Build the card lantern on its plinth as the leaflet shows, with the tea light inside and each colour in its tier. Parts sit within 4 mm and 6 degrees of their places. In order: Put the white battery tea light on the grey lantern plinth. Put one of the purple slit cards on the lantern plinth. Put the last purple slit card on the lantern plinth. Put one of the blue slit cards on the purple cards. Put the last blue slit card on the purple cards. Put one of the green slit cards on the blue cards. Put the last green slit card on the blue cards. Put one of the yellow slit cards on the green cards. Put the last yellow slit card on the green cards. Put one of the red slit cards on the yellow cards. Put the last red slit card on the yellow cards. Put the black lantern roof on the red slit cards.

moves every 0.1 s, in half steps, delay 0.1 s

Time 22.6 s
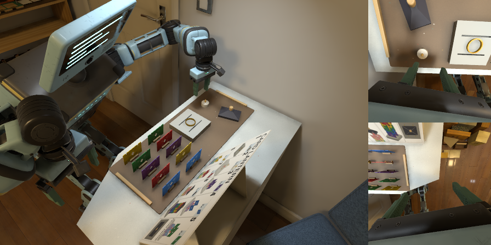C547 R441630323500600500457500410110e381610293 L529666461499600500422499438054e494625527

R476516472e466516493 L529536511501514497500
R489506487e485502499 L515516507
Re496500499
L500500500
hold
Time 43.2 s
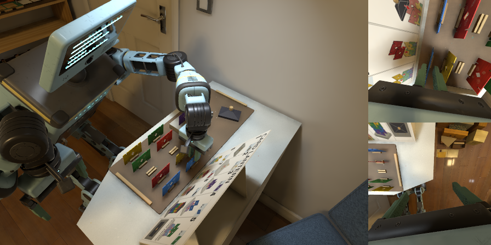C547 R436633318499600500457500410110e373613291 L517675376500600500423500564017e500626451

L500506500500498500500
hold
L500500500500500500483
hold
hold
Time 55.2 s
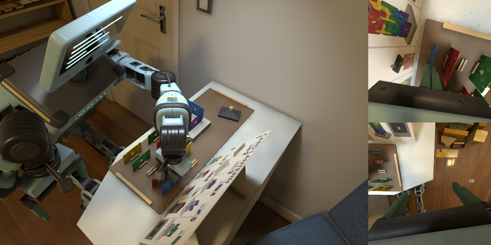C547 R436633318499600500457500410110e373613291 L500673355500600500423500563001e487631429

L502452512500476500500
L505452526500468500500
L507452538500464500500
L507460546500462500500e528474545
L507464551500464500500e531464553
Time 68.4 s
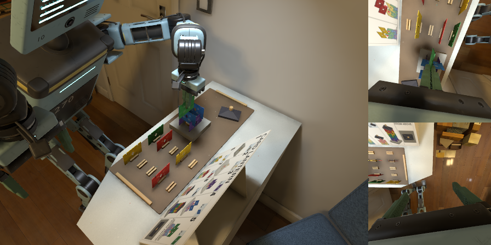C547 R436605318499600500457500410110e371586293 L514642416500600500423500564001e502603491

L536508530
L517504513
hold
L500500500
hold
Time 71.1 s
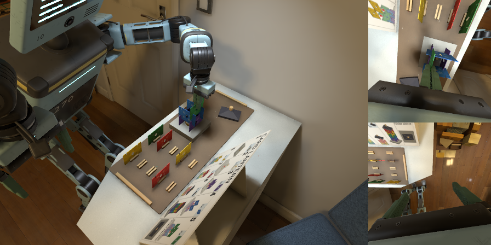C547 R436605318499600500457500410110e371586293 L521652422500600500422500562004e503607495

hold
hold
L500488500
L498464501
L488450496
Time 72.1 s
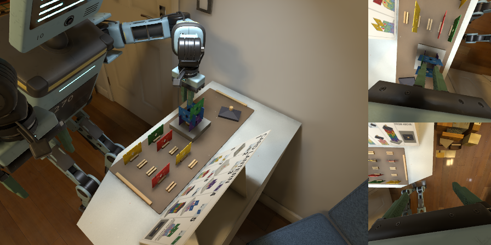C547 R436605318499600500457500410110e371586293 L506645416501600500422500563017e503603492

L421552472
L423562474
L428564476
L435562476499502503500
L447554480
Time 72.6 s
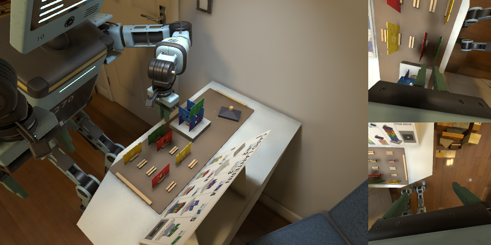C547 R436605318499600500457500410110e371586293 L486661409500600500423500564017e503611483

L462540488e500514481
L477524493
L490510497
L497502499
hold
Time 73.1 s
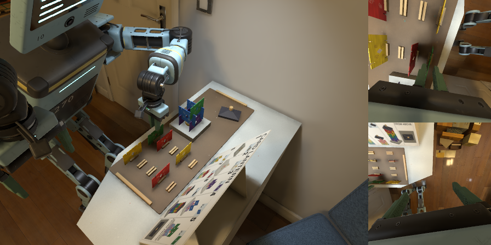C547 R436605318499600500457500410110e371585293 L480667407500600500423500564017e503613480

hold
L500518500
L501538502
L501540502
L500530500
L500516500
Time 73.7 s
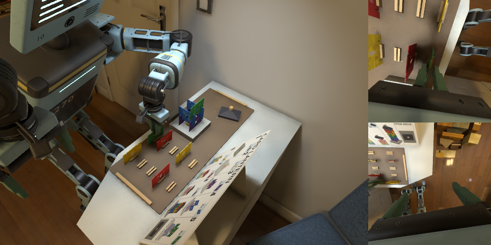C547 R436605318499600500457500410110e371586293 L480674407500600500423500564017e503617480

hold
hold
L498500501500500500483
hold
hold
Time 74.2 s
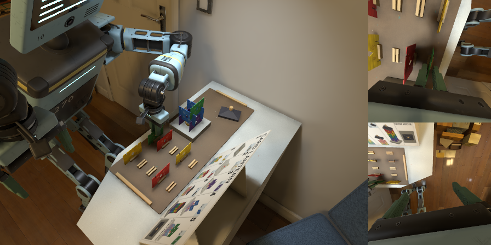C547 R436605318499600500457500410110e371586293 L480676407500600500423500564008e503618480

hold
L500498500
L500482500
L502460499
L508440504
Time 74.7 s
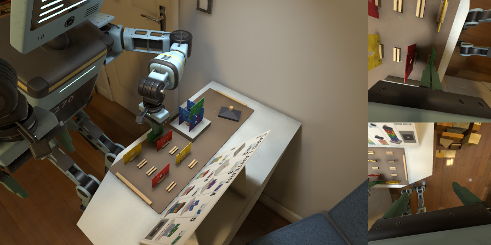C547 R436605318499600500457500410110e371586293 L480671407500600500423500564001e503616480

L514428510
L524420519e499454522
L535416528e498448537
L546418535e496456544
L554426541
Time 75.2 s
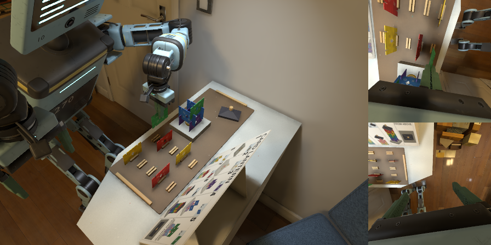C547 R436605318499600500457500410110e371586293 L488650413500600500423500564001e503604488

L564444546
L571462552
L571482554
L568500551
L551512537
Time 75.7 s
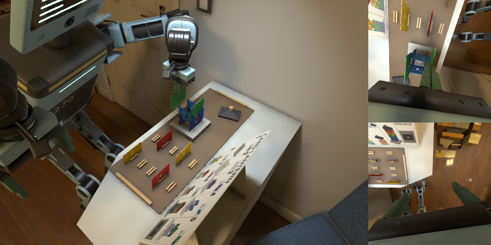C547 R436605318499600500457500410110e371586293 L506641427500600500423500564001e501603502

L534514526
L517510513
hold
hold
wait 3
L499504498500498500500
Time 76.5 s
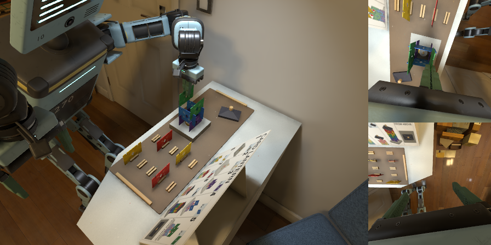C547 R436605318499600500457500410110e371586293 L510643431500600500423500564001e501605505

L499510498
L499512498500498500500
L500510500
L500510500
L500512500e499500504
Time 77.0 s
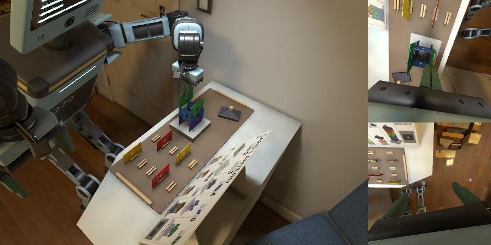C547 R436605318499600500457500410110e371586293 L510645431500600500422500563001e501606505

L500512500e499496503
L500510500e499502504
L500510500
L500512500
L500510500
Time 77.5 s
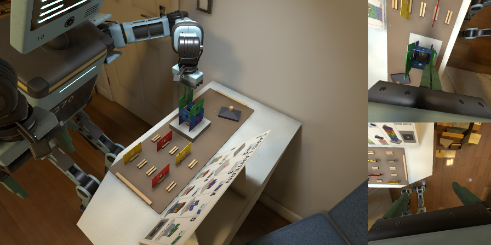C547 R436605318499600500457500410110e371586293 L510649431500600500422500563001e501606506

L498510501
L500510500
L500510500
L500510500
L500510500
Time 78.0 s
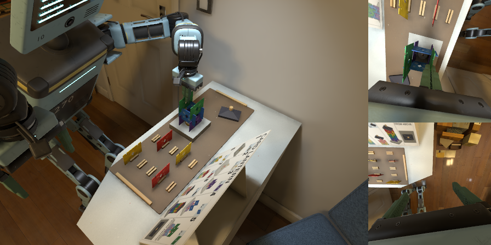C547 R436605318499600500457500410110e371586293 L510651431500600500422500563001e501608506

hold
hold
L500504500500500500516
hold
hold
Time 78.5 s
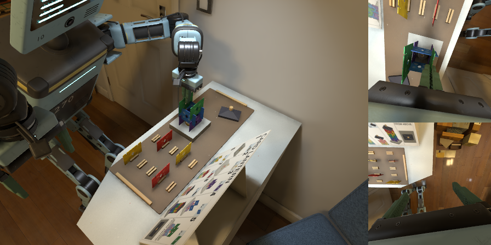C547 R436605318499600500457500410110e371586293 L510652431500600500422500563010e501608506

hold
L500494500
L499474498
L500452494
L499448473
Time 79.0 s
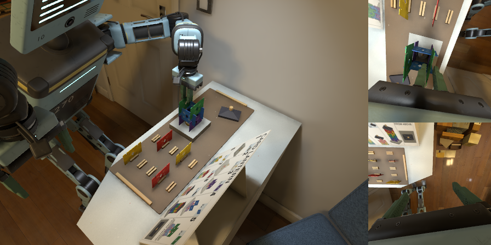C547 R436605318499600500457500410110e371586293 L510647430500600500422500563017e501606505

L497458448
L496482421e509482421
L495506405e507490409
L495526398e503500404
L494540403499502498500
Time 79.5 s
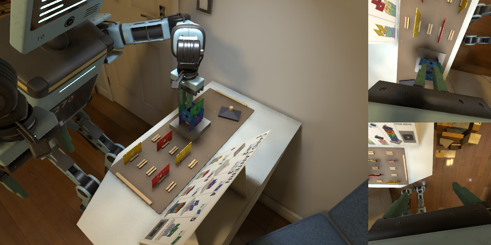C547 R436605317499600500457500410110e371586293 L509644409500600500422500563017e503602484

L496554408
L496564415
L495570425
L496572438
L498562458
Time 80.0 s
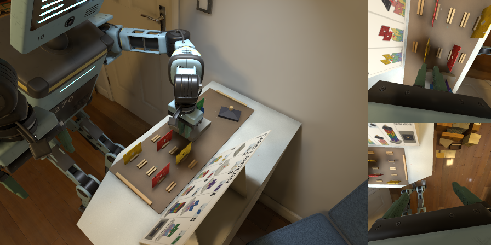C547 R436605317499600500457500410110e371586293 L508661387500600500423500563017e500611463

L500546477e494518477
L501524491
hold
hold
hold
L500518500
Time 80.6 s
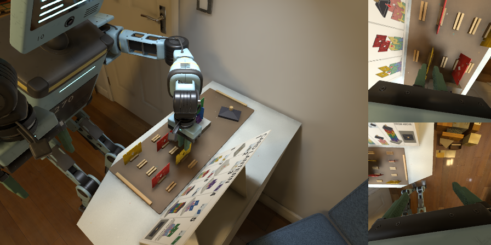C547 R436605318499600500457500410110e371586293 L508667384501600500423500563017e500613460

L499538503501502502500
L499540503
L501532502
L498518501
hold
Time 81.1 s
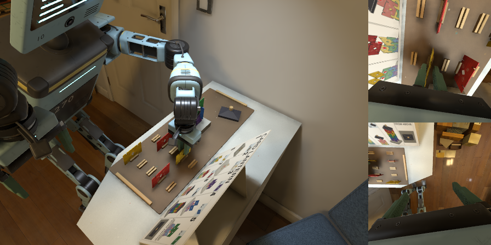C547 R436605318499600500457500410110e371586293 L508676384500600500423499564017e500618460

L500500500
L502500499500500500483
hold
L500500500
hold
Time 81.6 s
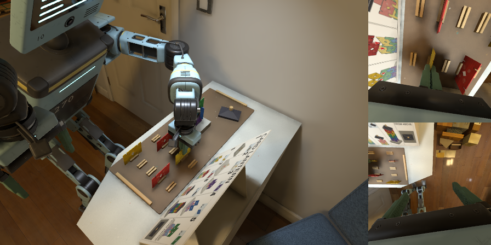C547 R436605318499600500457500410110e371586293 L508676384500600500423500564001e499618460

L500496500
L500480500
L501462502500498500500
L499454504500488500500
L500452506500476500500e503470508
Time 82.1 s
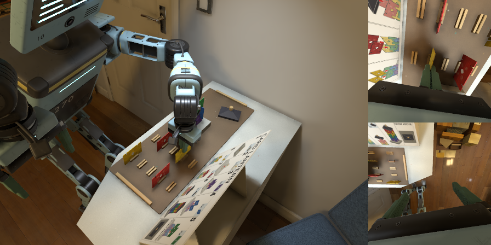C547 R436605318499600500457500410110e371586293 L508670384500600500422500563001e500615461

L505450513500468500500e504468511
L507446519500464500500e504470518
L505444521500464500500e503470522
L506448523500464500500
L507450525500462500500
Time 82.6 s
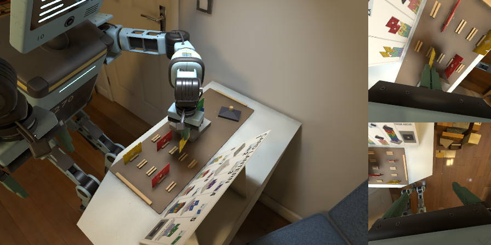C547 R436605318499600500457500410110e371585293 L509657388500600500408500538001e501608464

L507450527500464500500
L509452531500464500500
L510452535501464502500
L510454537501462502500
L509456537500462500500
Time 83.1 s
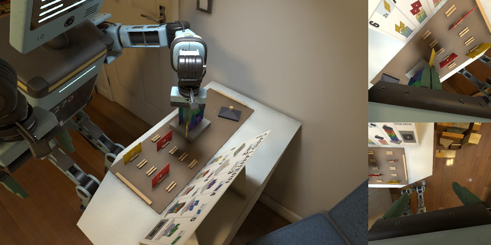C547 R436605318499600500457500410110e371585293 L511642397500600500400500500001e502601473

L510460541500464500500e500472536
L513464544500464500500
L512468547500464500500
L513474550503464501500
L514480552503464501500
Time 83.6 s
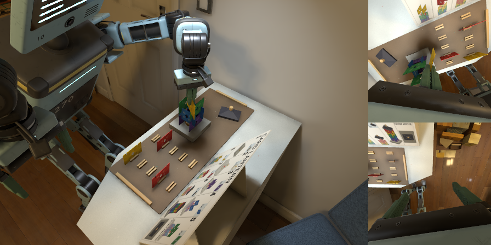C547 R436605318499600500457500410110e371586293 L514632409500600499406500465001e501596484

L514486554500464500500
L515496556500464500500
L515504556500464500500
L516510552500464500500
L514514548500466500500e494502544
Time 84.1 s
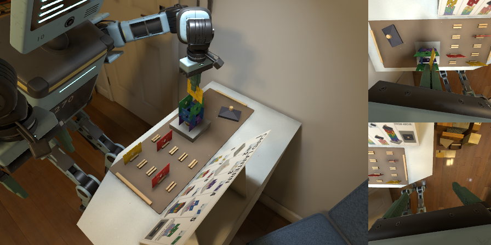C547 R436605318499600500457500410110e371586293 L518631424500600500424500435001e501597498

L510514537500476500500
L506510523500484500500
L501506510
hold
L500500500
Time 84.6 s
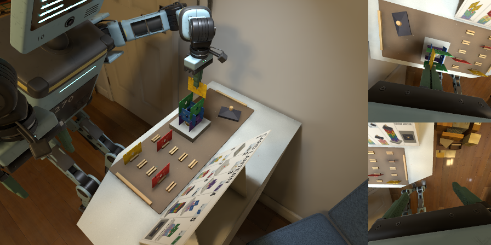C547 R436605317499600500457500410110e371586293 L520633432500600500436500423001e500597503

hold
hold
L500504500500496500500
L499508503
L499512503500498500500
L500512500
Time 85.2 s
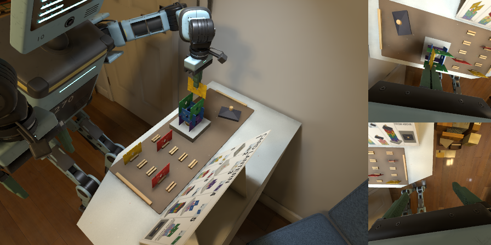C547 R436605318499600500457500410110e371586293 L520635432500600500437500422001e500598504

L500512500
L500510500
L500510500
L500512500
L500512500
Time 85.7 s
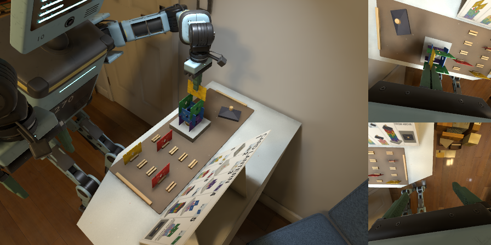C547 R436605318499600500457500410110e371586293 L520638432500600500437500422001e500600504

L500510500
L500510500
L500512500
L500512500
L500512500
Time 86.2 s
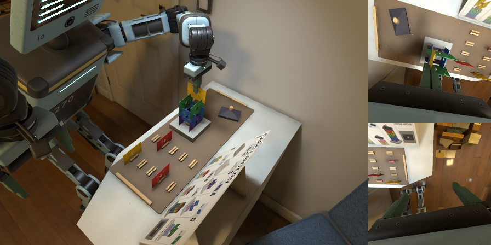C547 R436605318499600500457500410110e371586293 L520641432500600500437500422001e500601505

L500510500
L498510501
hold
L500502500
hold
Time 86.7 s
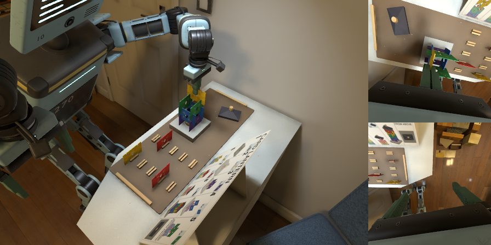C547 R436605318499600500457500410110e371586293 L520643432501600500437500422001e500602505

hold
L500502500500500500516
hold
hold
hold
L500496500
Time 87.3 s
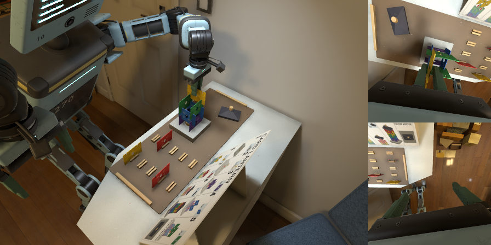C547 R436605318499600500457500410110e371586293 L520643432500600500437500422017e500602505

L500478500500502500500
L497458499500508500500
L486448490500518500500
L473452478500528500500e499472479
L459472468500534500500e501478472
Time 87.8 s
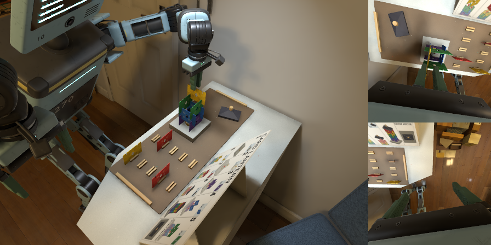C547 R436605318499600500457500410110e371585293 L517633430500600499428500431017e500597502

L450492458500536500500e503490467
L445510456500536500500
L447518457500536500500
L448526459500536500500
L448530459500536500500
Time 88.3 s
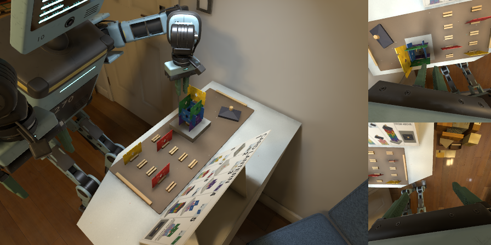C547 R436605318499600500457500410110e371586293 L503635418501600500409500459017e501597493

L448530459500536500500
L450532460500536500500e502506457
L450534460500536500500
L451536462500536500500
L451538462501536502500
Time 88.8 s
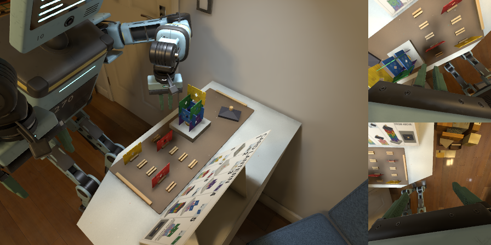C547 R436605318499600500457500410110e371585293 L489645407501600500400501493017e502601481

L453536461501536502500
L453536461500536500500
L451538462498536501500
L451540462498536501500
L453538463500534500500e489512449
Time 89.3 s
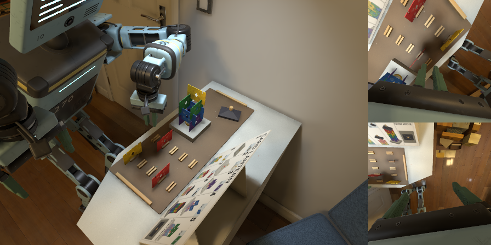C547 R436605318499600500457500410110e371585293 L475655396500600500404500528017e501607468

L453538463500534500500
L453538461500536500500
L456538464500534500500
L457534468498532501500
L468524475498524501500
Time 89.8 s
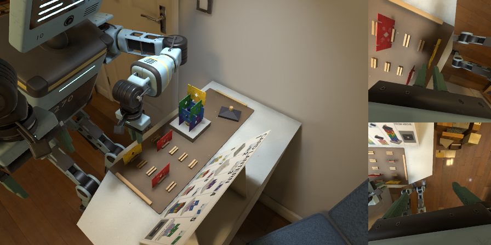C547 R436605317499600500457500410110e371585293 L464664386500600500416500555017e498611456

L479516482500516500500
L489508491
L495502498500502500500
L500500500
hold
L500502500
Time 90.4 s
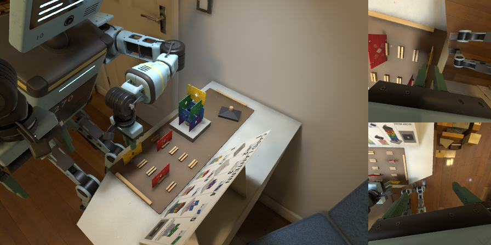C547 R436605318499600500457500410110e371585293 L460668383500600500423500563017e496613451

L500518500
L500536500
L500538500
L500530500
L500518500
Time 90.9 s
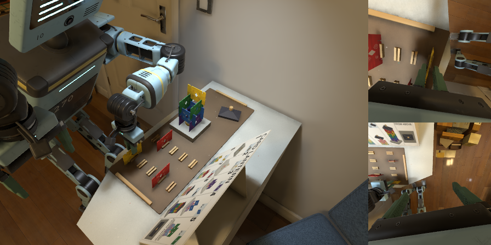C547 R436605318499600500457500410110e371585293 L460675383500600500423500563017e496617451

hold
hold
L500500500500502500483
hold
hold
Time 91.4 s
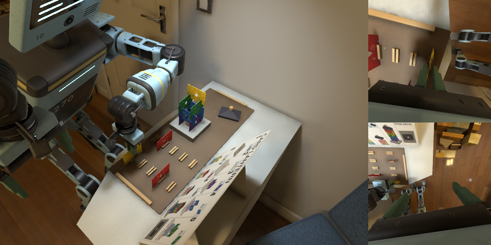C547 R436605318499600500457500410110e371585293 L460676383500600500423500564001e496618451

hold
L500496500
L500480500e502482499
L501462502500498500500
L506454504500486500500
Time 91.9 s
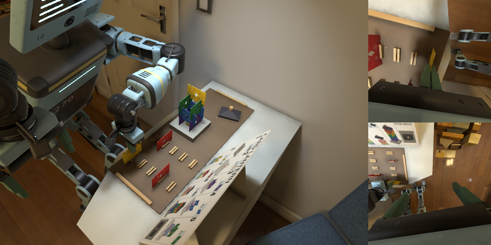C547 R436605317499600500457500410110e371586293 L460672383500600500423500563001e496615451

L514452510500476500500
L523454517500468500500
L531452521500464500500
L536454524500464500500
L536456526500464500500
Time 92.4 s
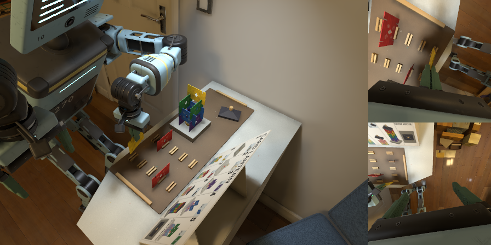C547 R436605318499600500457500410110e371586293 L467658388500600499407500538001e499608458

L537458527500464500500
L540460529500462500500e509472539
Re500500500 L540462531502462499500e509472539
L540462531502464499500e507478538
L542462530500464500500e505480539
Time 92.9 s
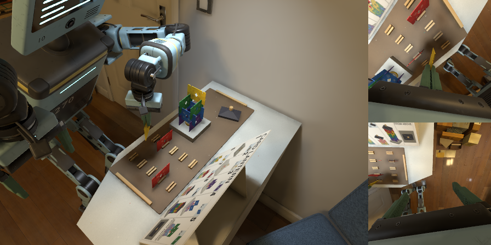C547 R436605318500600500457500410110e371585293 L477647396501600500400501503001e501601469

L545470531500464500500e505486539
L545468531500464500500e502482537
L545468531500462500500e501480540
L545472533500464500500
L545472533500464500500
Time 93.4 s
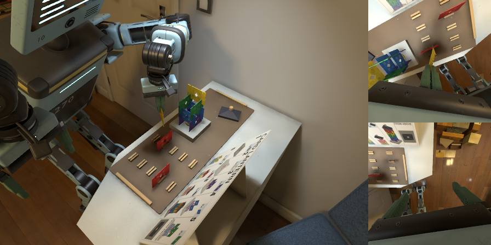C547 R436605317499600500457500410110e372586293 L490638405500600500405500469001e502597480

L548476534500464500500
L550478534502464499500
L548484536502464499500
L548488536500462500500
L548494536500464500500
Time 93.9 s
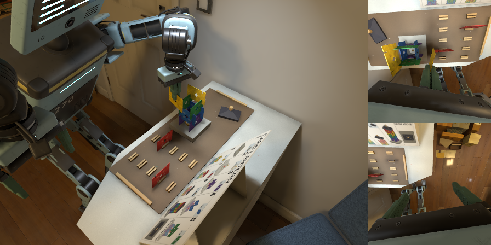C547 R436605317499600500457500410110e371586293 L503633415500600500422500437001e501596490

L545498533500468500500
L536502524500476500500
L524504515499484498500
L511504509501492497500e498494511
hold
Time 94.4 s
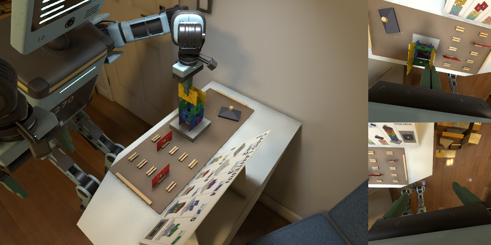C547 R436605318499600500457500410110e371586293 L511634421501600500436501423001e501596495

L500498500500500500500
hold
L500500500
L499504498501498502500
L501508496499496503500
L501510497
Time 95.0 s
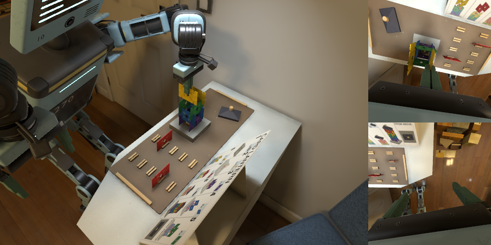C547 R436605318499600500457500410110e371586293 L511634421500600500437500422001e501596495

L502512499500498500500
L500512500
L500510500
L500510500
L500512500
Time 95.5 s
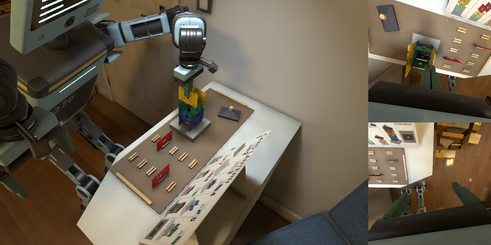C547 R436605318499600500457500410110e371586293 L511637421500600500438500421001e501598495

L500512500
L500510500
L500510500
L500510500
L500512500
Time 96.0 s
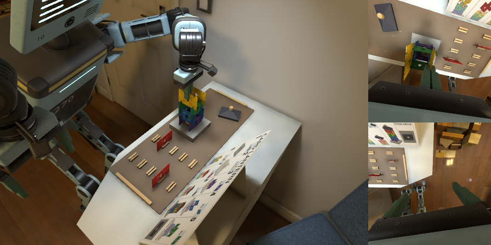C547 R436605318499600500457500410110e371586293 L511640421500600500438500421001e502599495

L500512500
L498510501
L498508501
L500506500
hold
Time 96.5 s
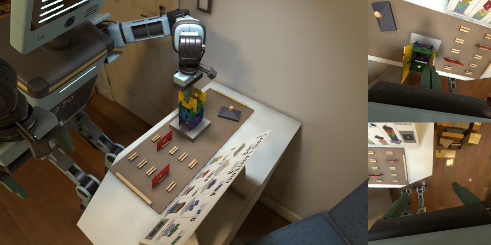C547 R436605318499600500457500410110e371586293 L511643421500600500438500421001e502601496

L500502500
hold
L500502500500500500516
hold
hold
hold
